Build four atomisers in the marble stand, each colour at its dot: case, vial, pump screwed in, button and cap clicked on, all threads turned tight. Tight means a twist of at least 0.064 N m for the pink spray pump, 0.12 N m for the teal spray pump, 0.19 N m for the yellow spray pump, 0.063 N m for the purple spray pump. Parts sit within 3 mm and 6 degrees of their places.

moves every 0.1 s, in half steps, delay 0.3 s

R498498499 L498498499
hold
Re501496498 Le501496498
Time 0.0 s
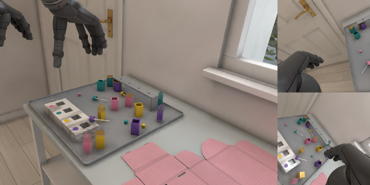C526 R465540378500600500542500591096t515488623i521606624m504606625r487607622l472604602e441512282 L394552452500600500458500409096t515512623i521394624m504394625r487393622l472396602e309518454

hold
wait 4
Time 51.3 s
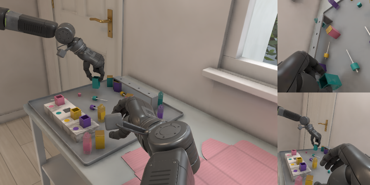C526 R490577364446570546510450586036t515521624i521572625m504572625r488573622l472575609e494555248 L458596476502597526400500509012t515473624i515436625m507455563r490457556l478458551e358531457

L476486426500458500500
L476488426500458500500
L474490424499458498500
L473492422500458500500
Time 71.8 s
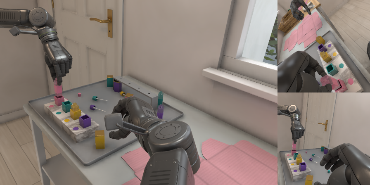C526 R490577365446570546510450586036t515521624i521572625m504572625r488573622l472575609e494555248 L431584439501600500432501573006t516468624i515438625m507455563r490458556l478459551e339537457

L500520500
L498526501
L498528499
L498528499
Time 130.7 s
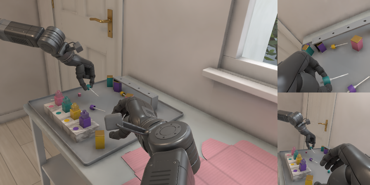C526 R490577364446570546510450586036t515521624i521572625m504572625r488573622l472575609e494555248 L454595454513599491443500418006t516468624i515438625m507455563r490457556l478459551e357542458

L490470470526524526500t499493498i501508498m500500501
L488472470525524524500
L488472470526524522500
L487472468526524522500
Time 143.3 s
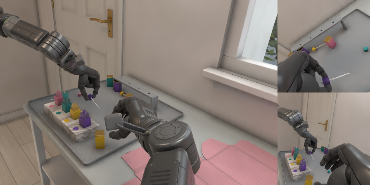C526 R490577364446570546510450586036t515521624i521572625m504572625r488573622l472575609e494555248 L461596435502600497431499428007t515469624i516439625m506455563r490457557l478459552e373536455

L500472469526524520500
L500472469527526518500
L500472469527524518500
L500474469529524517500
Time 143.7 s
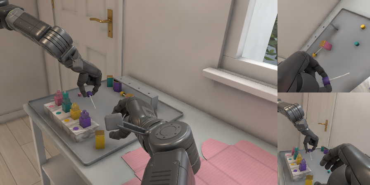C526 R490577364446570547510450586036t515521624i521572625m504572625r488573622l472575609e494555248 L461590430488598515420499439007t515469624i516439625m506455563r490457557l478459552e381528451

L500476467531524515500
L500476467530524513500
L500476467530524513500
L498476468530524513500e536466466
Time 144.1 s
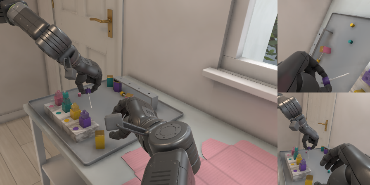C526 R490577364446570546510450586036t515521624i521572625m504572625r488573622l472575609e494555248 L461586426481593532413499451007t515469624i516439625m506455563r490457557l478459552e389522446

L497476466532524510500e533464462
L497476464531524508500e534466458
L496478462533524506500
L496480462533524506500
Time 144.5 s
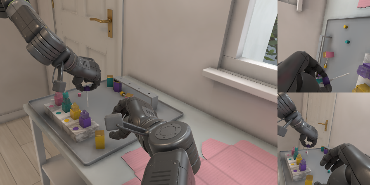C526 R490577364446570546510450586036t515521624i521572625m504572625r488573622l472575609e494555248 L461581420480580556405499468007t515469624i516439625m506455563r490457557l478459552e396516440

L498482459533524506500
L497484457532524504500
L496496460532524502500
L495514466531524500500
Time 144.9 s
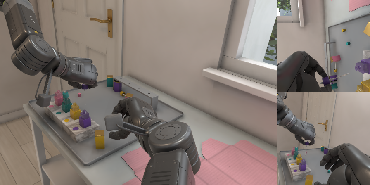C526 R490577364446570546510450586036t515521624i521572625m504572625r488573622l472575609e494555248 L462576413488565575401500484007t515469624i516439625m506455563r490457557l478459552e402510432

L496522476525518500500t502493499m500500501e536516470
L497516488e522520488
Le508510498
hold
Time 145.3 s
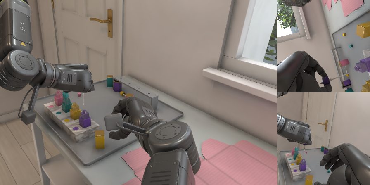C526 R490577364446570547510450586036t515521624i521572625m504572625r488573622l472575609e494555248 L462575406500548588400500500007t515469624i516439625m506455563r490457557l478459552e409508424

hold
L496502499499500504500
L498504499498500507500
L498506499
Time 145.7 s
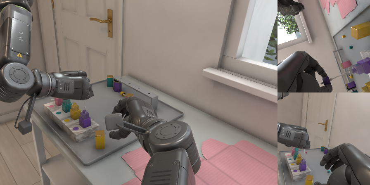C526 R490577364446570547510450586036t515521624i521572625m504572625r488573622l472575609e494555248 L462577405503542591400500504007t516469624i516439625m506455564r490457557l478459552e411510422

L496506501
L496506501
L496506501
L498508501
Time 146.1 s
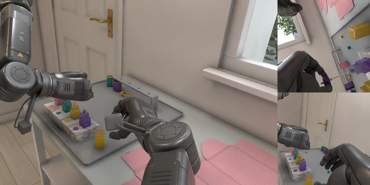C526 R490577364446570547510450586036t515521624i521572625m504572625r488573622l472575609e494555248 L462578405502543590400497504007t516469624i516439625m506455564r490457557l478459552e412510422

L498508501
Lt499493498
L498500499
hold
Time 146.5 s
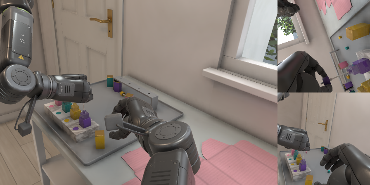C526 R490577364446570547510450586036t515521624i521572625m504572625r488573622l472575609e494555248 L462579405502543590400497503007t516469624i516439625m506455564r490457557l478459552e412512422

hold
L496508499499500496500
L495518497498500492500e508530506
L496526499e511542510
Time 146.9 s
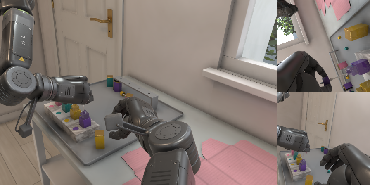C526 R490577364446570547510450586036t515521624i521572625m504572625r488573622l472575609e494555248 L462580405502543590400497504007t515469624i516439625m506455564r490457557l478459552e413512422

L498528501501500496500e511546511
L499528502e510540508
L498530499e510544508
L498528499e508540506
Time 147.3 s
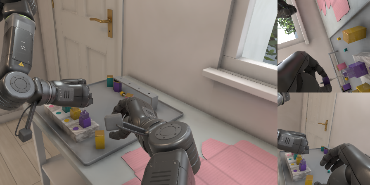C526 R490577364446570547510450586036t515521624i521572625m504572625r488573622l472575609e494555248 L462583404503544590400500504007t515468624i516439625m506455564r490457557l478459552e414517423

L496530499e506540509
L498520501e503532510
L496514501e502528506
L498504501e501516502
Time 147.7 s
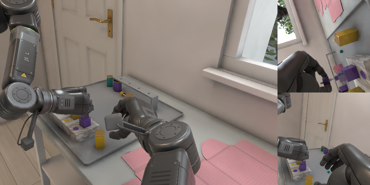C526 R490577364446570547510450586036t515521624i521572625m504572625r488573622l472575609e494555248 L462589404503544590400501503007t515468624i516439625m506455564r490457557l478459552e415525425

Lt502492498i501508498
Lt503491497i501509497r499500499
Lt503489497i502511497m500500499
Lt503488496i502513496
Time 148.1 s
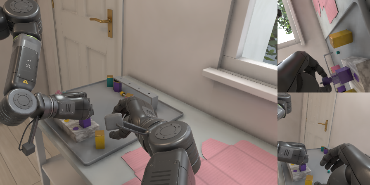C526 R490577364446570547510450586036t515521624i521572625m504572625r488573622l472575609e494555248 L462592404504543590400501503007t514468624i515439625m506455564r490457557l478459552e416530426

Lt501494498i501506498
Lt499500500i500499500m500500501r501500500
Lt500501500
Lt501502500i500498500
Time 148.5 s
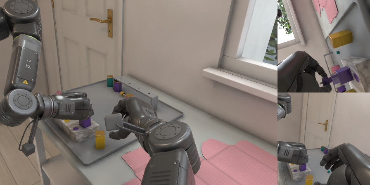C526 R490577364446570546510450586036t515521624i521572625m504572625r488573622l472575609e495555248 L462592404504543590400501503006t515468624i515439625m506455563r489457556l478459552e416530426

Lt501502500i500498500
Lt501503500i500497500
Lt500503500i500496500m500500502r500501502l500500501
Lm500502504r500503503l500501504
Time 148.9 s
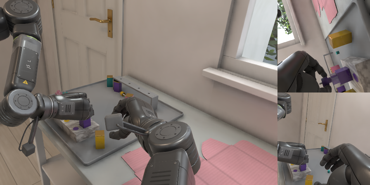C526 R490577364446570547510450586036t515521624i521572625m504572625r488573622l472575609e495555248 L462593404503543590400501503009t514470624i515437625m506455564r491457556l478459552e416530426

Lt500502500m500501503r499502506l500501503
Lm500502505r499501504l501502504
L498486501498498501500t501496500i500504500m500500507r500500506l501501505
L497462503494494500500l501501504
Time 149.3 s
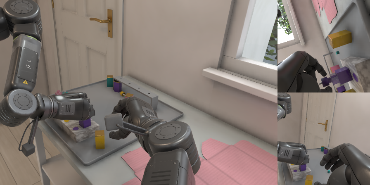C526 R490577364446570547510450586036t515521624i521572625m504572625r488573622l472575609e494555248 L462593404503543590400501503014t514473624i515433625m506456567r491460559l478459554e416530426

L491446513489486499500i500504500
L479446530483476498500t500500501i500501500
L470458543477470500500t500497500i500504499
L464472551475466498500t500500501i500502500e454478539
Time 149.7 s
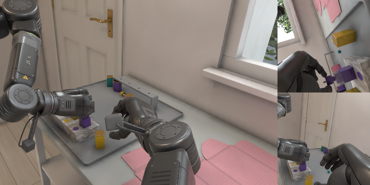C526 R490577364446570547510450586036t515521624i521572625m504572625r488573622l472575609e494555248 L461589405501546589400501501009t515470624i516436625m506457573r490460566l479461559e415529427

L464484551474466496500t500497499i500503499e455470533
L463490549476466494500t501491498i501509498m500500498r500500498l500500498e457462524
L465494548475466492500t500499500i500500501m500500501r499500500l500500501e456460520
L465496548477464490500m500500501r500500501l500500501e453452519
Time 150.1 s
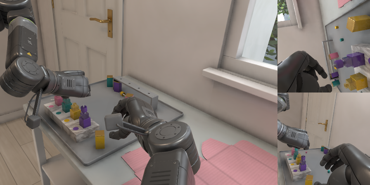C526 R490577365446570546510450586036t515521624i521572625m504572625r488573622l472575609e495555248 L455582412485558580402500481007t515469624i516438625m506457574r490460566l479461559e407525434

L467498548477464490500i499495501r500500501e452454515
L467500546476466488500e448470522
L467502546478466487500t500501500
L465506547480466487500
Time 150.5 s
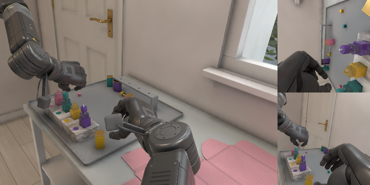C526 R490577364446570547510450586036t515521624i521572625m504572625r488573622l472575609e494555248 L449582421472571564409501459004t515467624i516439626m507457574r490460566l479461560e398517439

L467504546479466485500
L464506545479466483500
L464508545481466482500
L464510545483466482500
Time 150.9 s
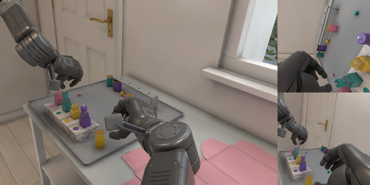C526 R490577364446570547510450586036t515521624i521572625m504572625r488573622l472575609e494555248 L442583429466582546420501439005t515468624i515439625m507456574r490460566l479461560e388515444

L464512545485466481500e440516524
L464512545486466479500
L464514545486466479500
L464514545488466476500
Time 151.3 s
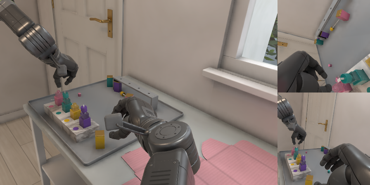C526 R490577364446570547510450586036t515521624i521572625m504572625r488573622l472575609e494555248 L436586437468591527436500423006t515468624i515439625m507456574r490460566l479461560e376519451

L462520543488466478500
L460522544490466478500
L462528543491466475500
L461534541493466475500
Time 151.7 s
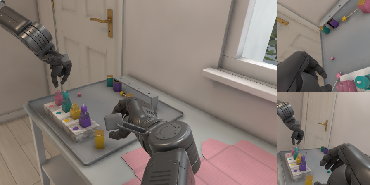C526 R490577364446570547510450586036t515521624i521572625m504572625r488573622l472575609e494555248 L430589445477597512455500410006t515468624i515439625m507456574r490460566l479461560e364524455

L466540536494468477500
L474542528495472481500
L484534517498480484500
L491518506500488492500
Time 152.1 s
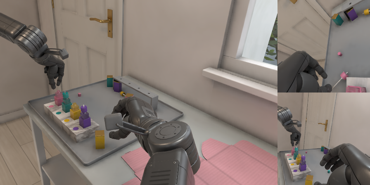C526 R490577364446570547510450586036t515521624i521572625m504572625r488573622l472575609e494555248 L424595453492600502477500403006t515468624i515439625m507456574r490460566l479461560e351530457

hold
hold
hold
L512498497500498500500
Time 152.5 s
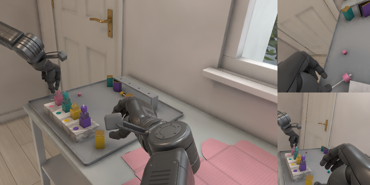C526 R490577365446570546510450586036t515521624i521572625m504572625r488573622l472575609e495555248 L421601456500600500489500401006t515468624i515439625m507456574r490460566l479461560e346535457

L524498496500494500500
L523498494
hold
hold
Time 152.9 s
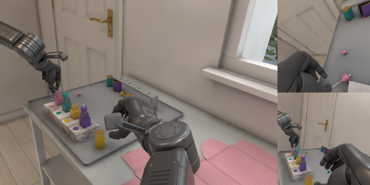C526 R490577365446570546510450586036t515521624i521572625m504572625r488573622l472575609e495555248 L423601456500600500490500400006t515468624i515439625m507456574r490460566l479461560e347535457

hold
hold
L498498501
hold
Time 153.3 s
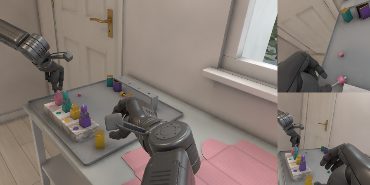C526 R490577364446570546510450586036t515521624i521572625m504572625r488573622l472575609e494555248 L425601455500600500492500400006t515468624i515439625m507456574r490460566l479461560e351535458

L499498502
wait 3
L498518499
L497536497
L497548497
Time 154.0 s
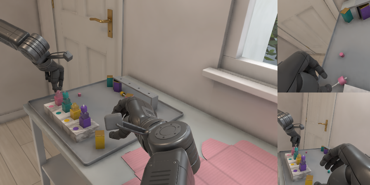C526 R490577364446570546510450586036t515521624i521572625m504572625r488573622l472575609e494555248 L425601456500600500492500400006t515468624i515439625m507456574r490460566l479461560e351535458

L498542499
L498532501
L500524500
L499512498
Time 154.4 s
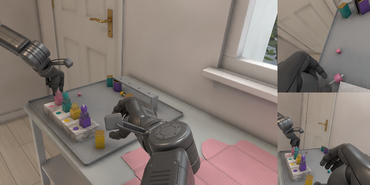C526 R490577365446570546510450586036t515521624i521572625m504572625r488573622l472575609e494555248 L425608455500600500492500400006t515468624i515439625m507456574r490460566l479461560e351538458

hold
hold
L498498501t500497500i500502500
Lt500495500i501504500
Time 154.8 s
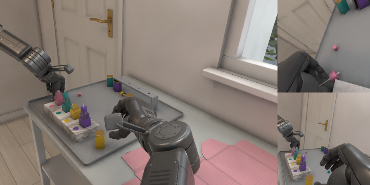C526 R490577364446570546510450586036t515521624i521572625m504572625r488573622l472575609e494555248 L425612455500600500492500400006t515468624i515439625m507456574r490460566l479461560e352541458

Li501504500
Lt500496500i501505500
Lt500496500i500504500
Lt500496500i500505500
Lt499496500i500505500
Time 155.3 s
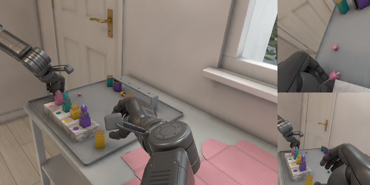C526 R490577364446570546510450586036t515521624i521572625m504572625r488573622l472575609e494555248 L425612455500600500492500400000t515464624i516442625m507457574r490460566l479461560e352541458

Lt500499499i500502499
Lt501496498i501504498m500500498r500500498l500500498
Li501503498m500500497r500500497
Lt501492499i501503499m500500497r500500497l501500497
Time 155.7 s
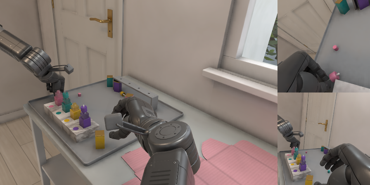C526 R490577364446570546510450586036t515521624i521572625m504572625r488573622l472575609e494555248 L425612455500600500492500400000t515461625i516446626m506457574r490460566l479461560e352541458

Lm500500497r500500497l501499498
Lm500500497r500499498l500499498
hold
L500488500
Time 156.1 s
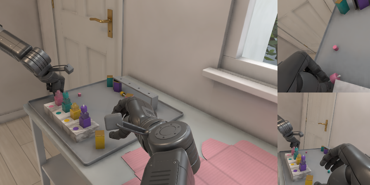C526 R490577364446570546510450586036t515521624i521572625m504572625r488573622l472575609e494555248 L425612455500600500492500400000t515462625i517449625m507456571r490460563l479461557e352541458

L504468499500502500500e499480498
L523452502500510500500e508472498
L553444505499518498500e526470497
L581454508500526500500t500497499i499499500e545480498
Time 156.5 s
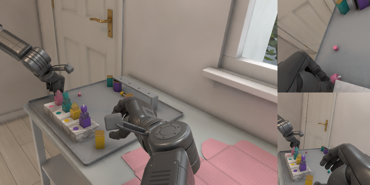C526 R490577364446570546510450586036t515521624i521572625m504572625r488573622l472575609e494555248 L425612455500600500492500400000t515461626i517449625m507456569r490459561l478460556e352540458

L600466509500532500500m500500502r500500502l501500501e557484495
L600488509500534500500m500500503r500500503l501501502e560492492
L589512508499530498500m500500504l500501503
L566532505499524498500r500500502
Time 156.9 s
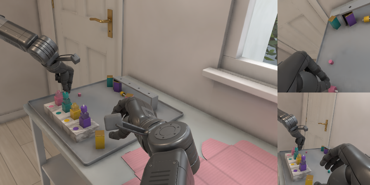C526 R490577365446570546510450586036t515521624i521572625m504572625r488573622l472575609e495555248 L436602456500600500479500402000t514461625i517451625m507456569r490459561l478460556e357535458

L538542502501518498500m500500502
L515534502501512498500r500500501l500500501
L500520500
hold
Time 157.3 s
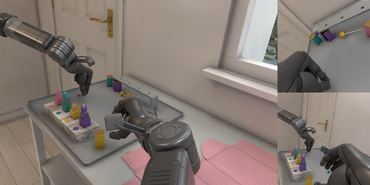C526 R490577364446570547510450586036t515521624i521572625m504572625r488573622l472575609e494555248 L453604458500600499461499408000t514461625i517451625m507457573r490459565l478461559e368536456

Lt501496499i500498501
Lr500500501
L498498501i500499500
Lt501493498i500504499m500500499r500500499l501500499
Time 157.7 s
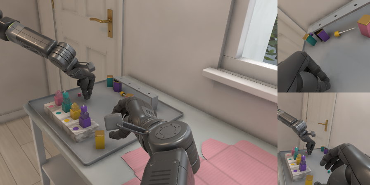C526 R490577364446570547510450586036t515521624i521572625m504572625r488573622l472575609e494555248 L453608458500600500458500409000t514461625i517450625m507457574r490459565l478461559e369539456

Li500503499m500500498r500500498l501500498
Lt501495498i500501499m500500499l500500499
Lt501494498i501504499m500500499r500500498l500499499
Lt501494498m500500498r500500498l500499498
Lt501495499i501504499
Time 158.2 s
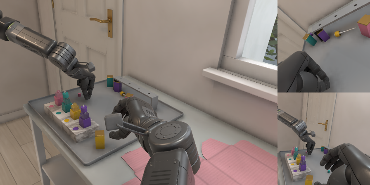C526 R490577364446570547510450586036t515521624i521572625m504572625r488573622l472575609e494555248 L454608458501600500458500409000t514460625i517448626m507457572r490459565l479461558e369539456

Lt501503500i499496500m499500500r499500500l500500501
Lt501513500i498483501m500500503r500500502
Lt501517500i498478501m500500504r500500502
Li499484499r500500502l500500502
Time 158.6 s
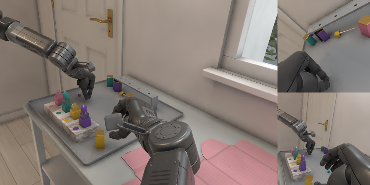C526 R490577364446570547510450586036t515521624i521572625m504572625r488573622l472575609e494555248 L454608458501600500458500409000t514459625i517448626m506457571r490459563l479460556e369539456

Li499494499m500500501r500500502
Li500499499
Ll501501500
hold
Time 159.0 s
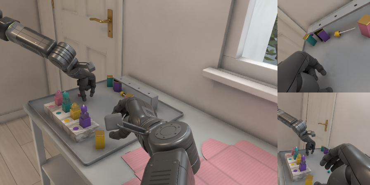C526 R490577364446570546510450586036t515521624i521572625m504572625r488573622l472575609e494555248 L454608458501600500458500409018t515476625i515429626m506457574r490459565l478460559e369539456

hold
L498490501
L498470501
L498450501
L498440499e494468500
L498448499
